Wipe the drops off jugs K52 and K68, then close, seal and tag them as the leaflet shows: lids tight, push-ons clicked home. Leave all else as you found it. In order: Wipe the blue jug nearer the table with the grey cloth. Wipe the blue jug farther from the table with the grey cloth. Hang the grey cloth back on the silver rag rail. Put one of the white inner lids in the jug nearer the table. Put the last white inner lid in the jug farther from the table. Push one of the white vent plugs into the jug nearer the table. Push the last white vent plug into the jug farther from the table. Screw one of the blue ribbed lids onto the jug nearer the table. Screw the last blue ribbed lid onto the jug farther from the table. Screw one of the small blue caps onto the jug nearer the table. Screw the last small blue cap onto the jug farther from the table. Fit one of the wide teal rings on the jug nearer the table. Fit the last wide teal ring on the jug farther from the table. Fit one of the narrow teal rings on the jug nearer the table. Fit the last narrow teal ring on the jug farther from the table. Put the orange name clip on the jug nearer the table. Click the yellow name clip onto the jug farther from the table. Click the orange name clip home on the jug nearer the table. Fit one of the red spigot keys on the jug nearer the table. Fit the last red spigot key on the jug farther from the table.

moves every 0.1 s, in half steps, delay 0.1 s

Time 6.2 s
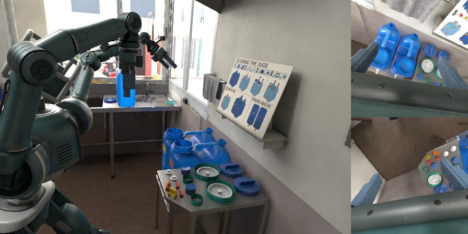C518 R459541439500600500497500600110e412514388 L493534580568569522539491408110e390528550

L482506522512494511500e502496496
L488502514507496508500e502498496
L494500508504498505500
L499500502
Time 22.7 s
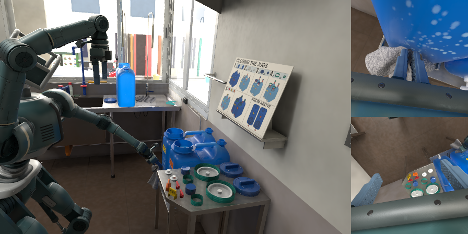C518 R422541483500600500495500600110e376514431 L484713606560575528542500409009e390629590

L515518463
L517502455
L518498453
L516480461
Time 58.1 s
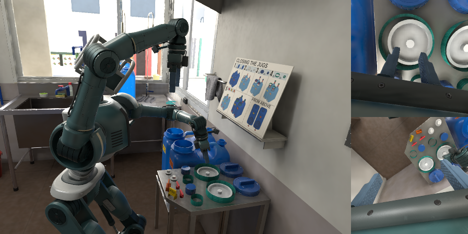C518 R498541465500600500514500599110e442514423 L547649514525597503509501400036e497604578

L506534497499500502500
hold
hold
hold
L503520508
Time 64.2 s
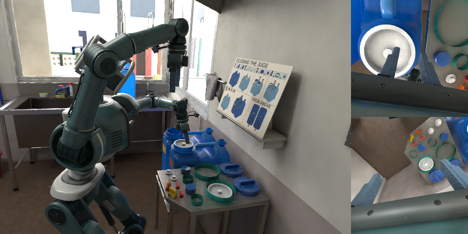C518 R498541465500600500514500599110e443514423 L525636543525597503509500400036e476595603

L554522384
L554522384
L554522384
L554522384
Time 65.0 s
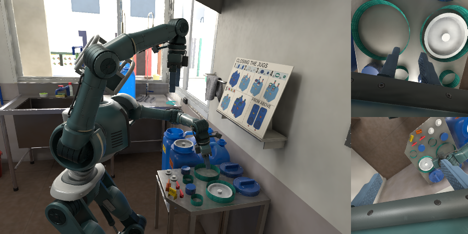C518 R498541465500600500514500599110e442514423 L548645494524597503508501400036e507603557

L549526402
L534536439
L519544476
L508532497498500499500
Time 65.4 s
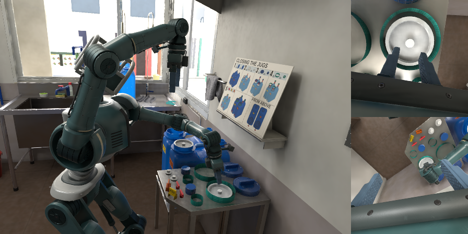C518 R498541465500600500514500599110e443514423 L556651476524597503508501400036e509605541

hold
hold
hold
L505520503
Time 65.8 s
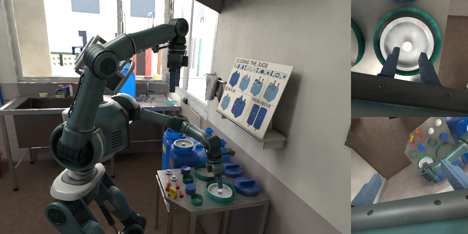C518 R498541465500600500514500599110e443514423 L557654476525597502508500400036e508605541

L506542505
L506550505
L506542505
L505528503
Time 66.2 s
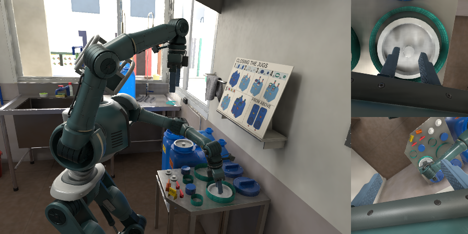C518 R498541465500600500514500599110e443514423 L558663478524597502508500400036e507609541

L502514501500500500473
L500506500
hold
hold
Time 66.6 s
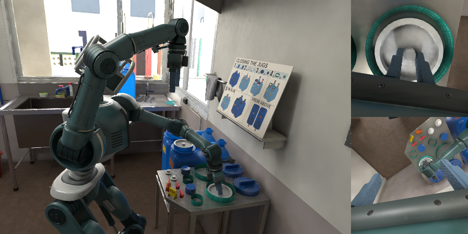C518 R498541465500600500514500599110e443514423 L559665478524597502508500400021e507610541

hold
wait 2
L500468500
L499434502
L494408515
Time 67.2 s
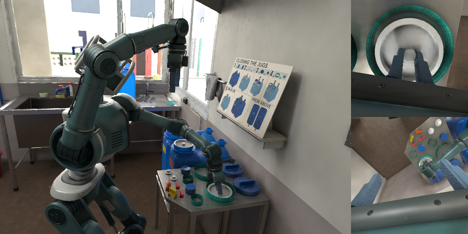C518 R498541465500600500514500599110e443514423 L559661478524597502508500400021e508607542

L487404534
L473416565
L458436593
L450454612
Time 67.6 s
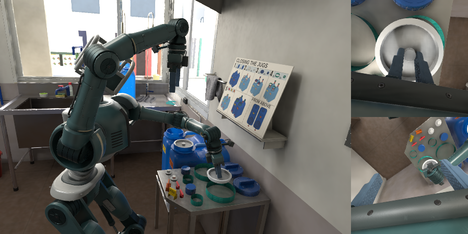C518 R498541465500600501514499599110e443514423 L554642488525597502508500400021e507600556

L448464617501498503500
L447476619
L446484621
L445492622
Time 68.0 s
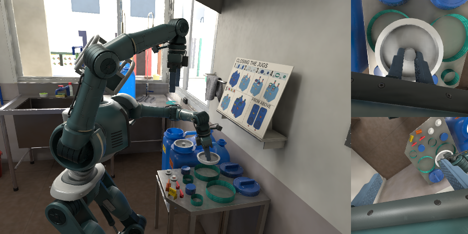C518 R498541465500600501514499599110e443514423 L543635512525597502509500400021e497599580

L444498624
L444502624e401476602
L444502624
L444500624
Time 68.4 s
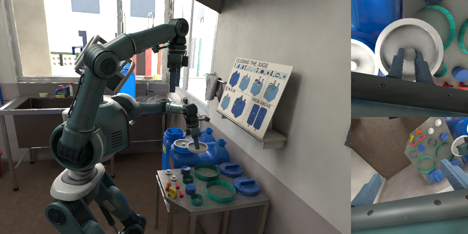C518 R498541465500600500514499599110e443515423 L532634538525597502509500400021e476595602

L444500624
L445500622
L445500622
L446500621
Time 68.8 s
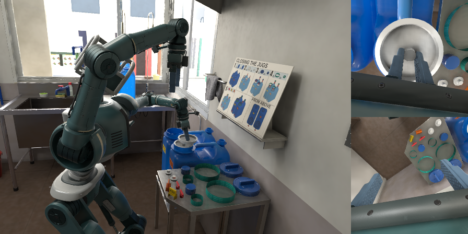C518 R498541465500600500514499599110e443515423 L520634565524597502509500400021e447587615

L449500615
L458500593
L469500567502500501500
L483500536
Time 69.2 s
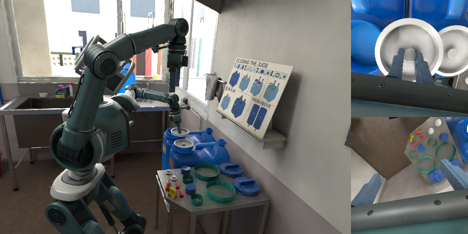C518 R497541465500600500514500599110e443515423 L510634587524597502509500400021e427579615

hold
hold
hold
L495502522
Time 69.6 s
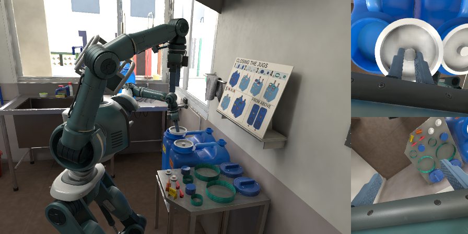C518 R498541465500600500514500599110e443515423 L508634589524597503509500400021e425579615

L489506546
L485508560e462496496
L486506561
L487506554499500497500
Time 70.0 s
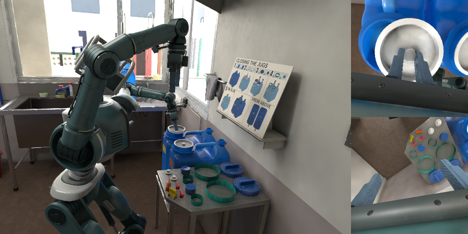C518 R498541465500600500514500599110e443515423 L506636601524597502509500400021e419577614

L489508546
L491514529
L497520510
L500524500
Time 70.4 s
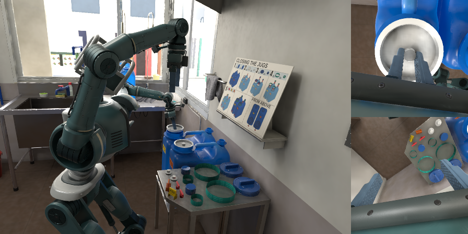C518 R498541465500600500514500599110e443515423 L504639607525597502509500400021e416576613

L501524498
L500522500
L500522500
L500514500
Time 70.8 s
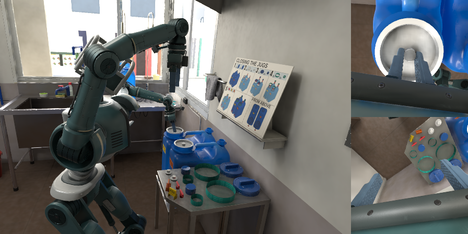C518 R498541465500600500514500599110e443515423 L504643607525597502509500400021e417576614

L500504500
hold
hold
L500500500500500500512
hold
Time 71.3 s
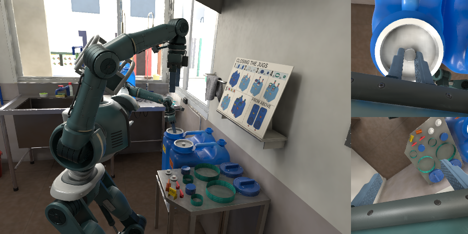C518 R498541465500600500514500599110e443515423 L504644607525597502509500400021e417576614

hold
hold
L501484498
L501454498
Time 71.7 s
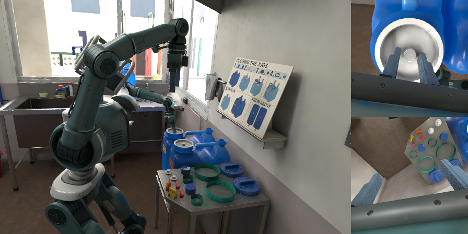C518 R498541465500600500514500599110e443515423 L504643607525597502509500400033e417576614

L507438474501510498500
L518446435501528494500e507510504
L529466398498542490500e520520508
L535480376498552487500
